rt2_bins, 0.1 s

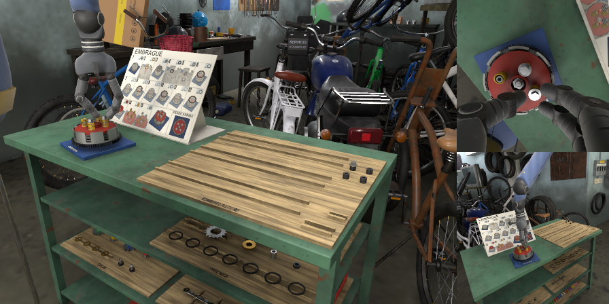R 750 125 115, 1 0 -100, 56 -83 1, 18, tips 0 -21 176, 15 20 178, -15 20 178. Base. Camera -170 -511 403, 90 24 -37, 25 -97 0

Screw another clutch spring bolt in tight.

0 128 128 126 128 128 168 224 128 128 128 128 128 128 128 128 128 128 128 128
